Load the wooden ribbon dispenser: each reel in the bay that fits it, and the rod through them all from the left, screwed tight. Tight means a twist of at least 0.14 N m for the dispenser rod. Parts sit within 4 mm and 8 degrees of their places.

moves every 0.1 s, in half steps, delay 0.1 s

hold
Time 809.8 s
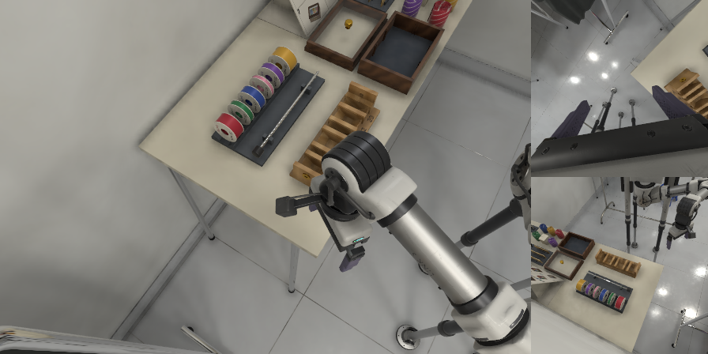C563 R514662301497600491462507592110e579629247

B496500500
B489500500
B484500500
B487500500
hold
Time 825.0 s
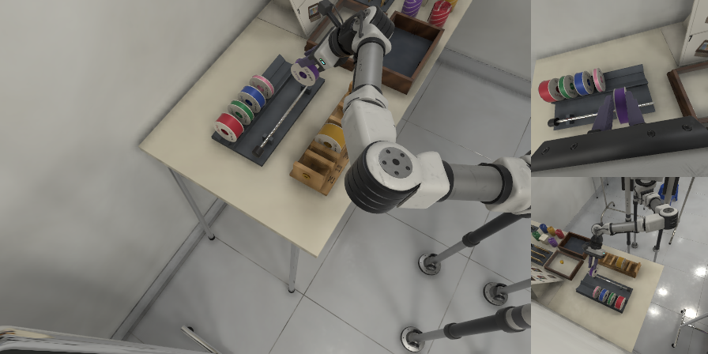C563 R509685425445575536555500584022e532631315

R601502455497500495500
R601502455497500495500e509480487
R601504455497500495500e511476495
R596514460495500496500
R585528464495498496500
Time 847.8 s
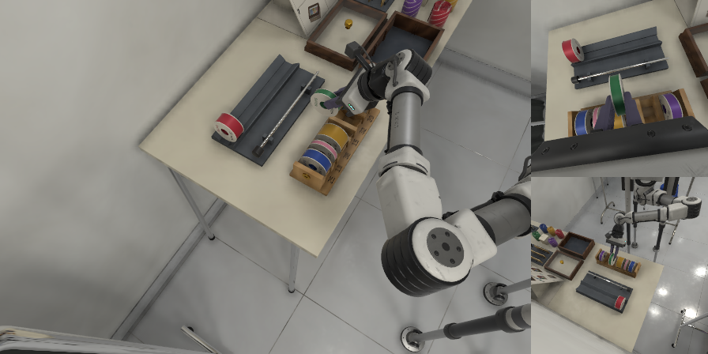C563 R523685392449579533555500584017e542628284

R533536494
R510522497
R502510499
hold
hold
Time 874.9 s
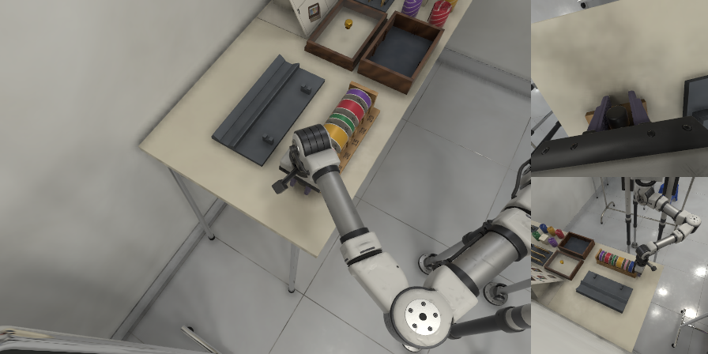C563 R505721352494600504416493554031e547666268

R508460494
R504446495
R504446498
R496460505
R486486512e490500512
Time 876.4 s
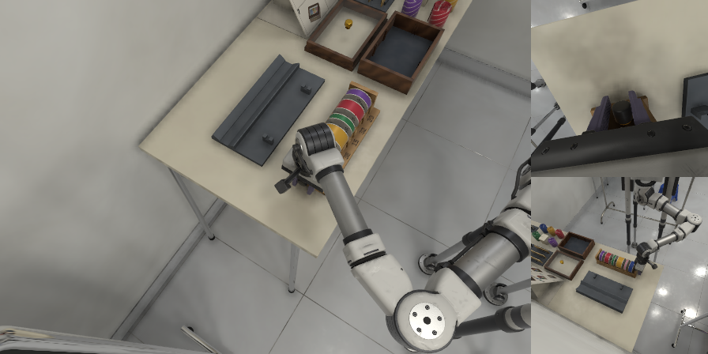C563 R507717351494600504416493554032e548665267

R498468501
R493490504
R494504505
hold
hold
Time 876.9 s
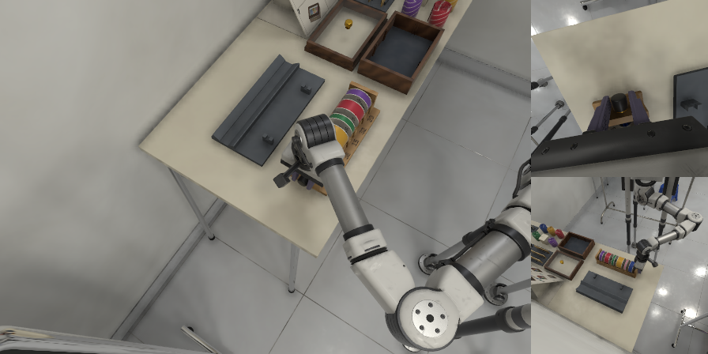C563 R506711351494600504416493554031e547662268

hold
R500500500500500500496
hold
hold
R500500500500500500496
hold
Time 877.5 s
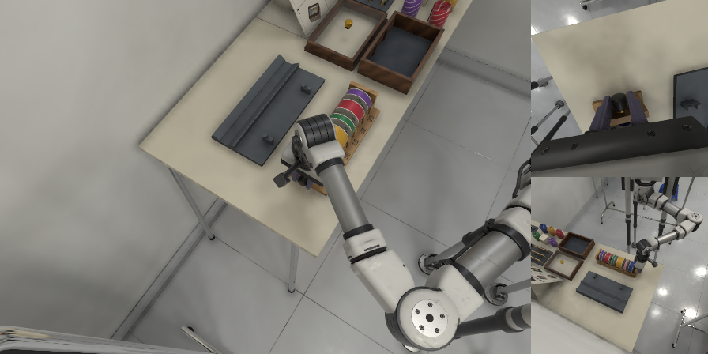C563 R506711351494600504416493554028e547662268

R498500501500500500496
hold
R498500501500500500496
R496502502505500506500
R496502502513500520500
R495502503520500530500
R495502503522500534500
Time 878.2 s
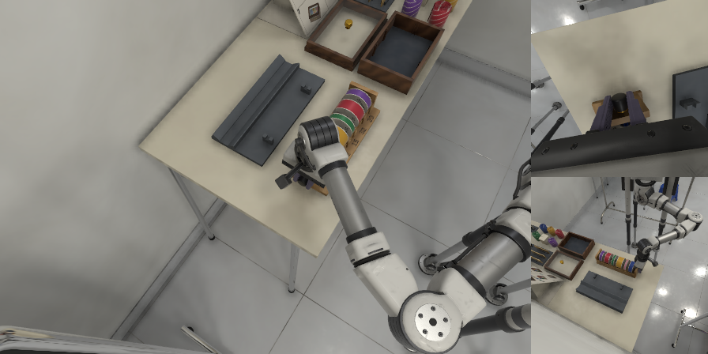C563 R507712351492600506417490554025e549663265

R495500503523500533500
R496500502524500535500
R496498502524500535500
R496498502522500534500
R498498501521500532500
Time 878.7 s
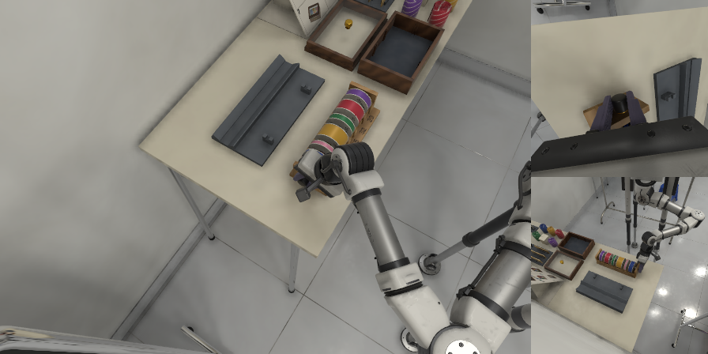C563 R506712352464590524425456549025e563673254

R498498501522500534500
R498498501523500533500
R498498501523500531500
R498498501517500525511
R500500500509500513500
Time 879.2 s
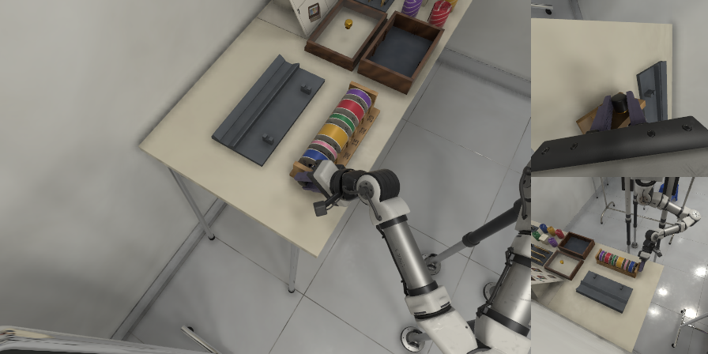C563 R505711352438567541443426536025e580688248

hold
R500500500
hold
hold
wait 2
R491500487
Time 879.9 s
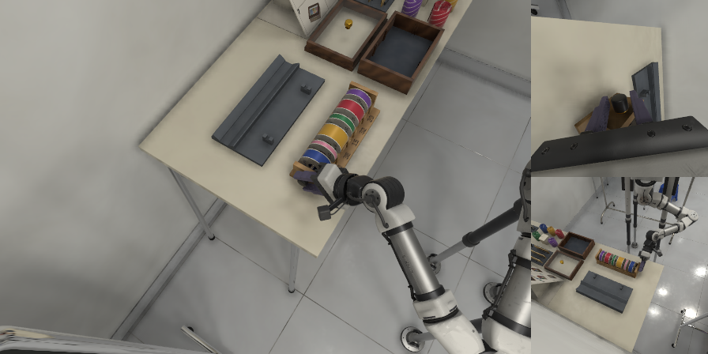C563 R505711352434562543448421533036e584692248

R481496472500500500540
R470472455500500500540
R467444447500500500540e510438470
R471416456500500500540
R480404470500500500528
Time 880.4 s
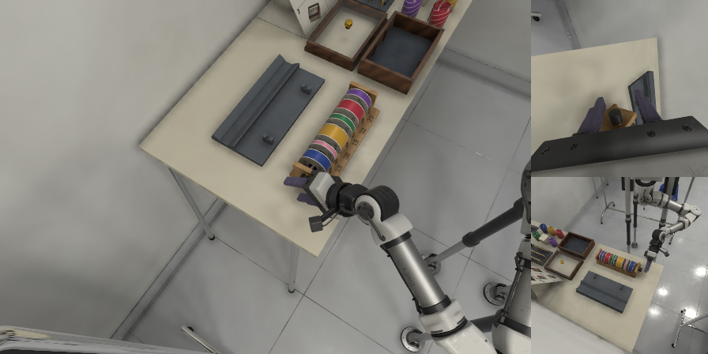C563 R499704343434562543448421533059e587686244

R489418483
R495446489
R498474496
hold
R498498501
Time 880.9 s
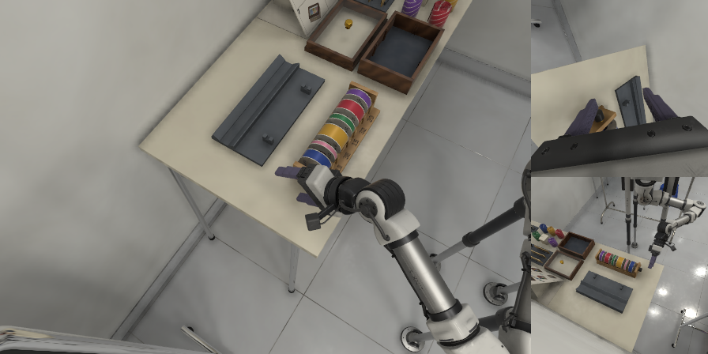C563 R497689339435562543448422533080e585674242

hold
hold
hold
hold
hold
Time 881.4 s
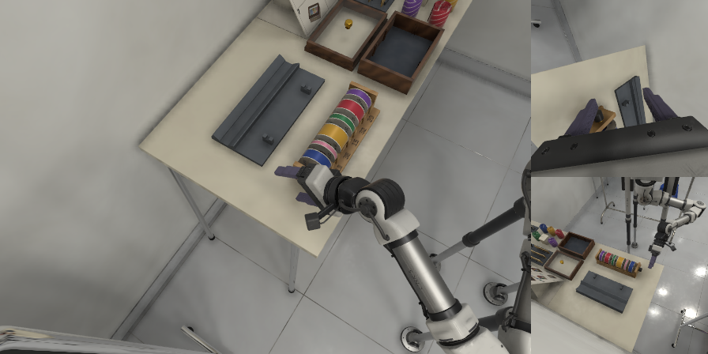C563 R497689339434562543448421533080e585674242

hold
hold
hold
hold
hold
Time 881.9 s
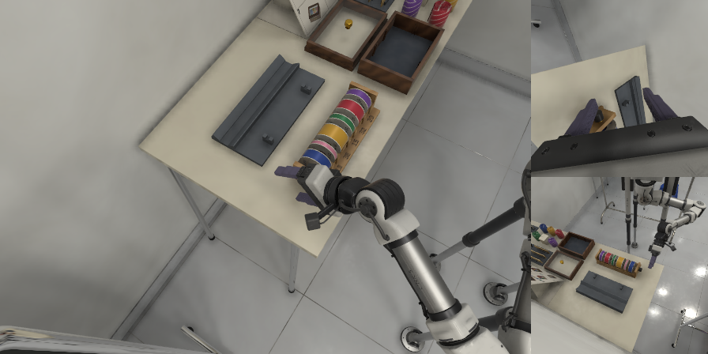C563 R497689339434562543448421533080e585674242

done
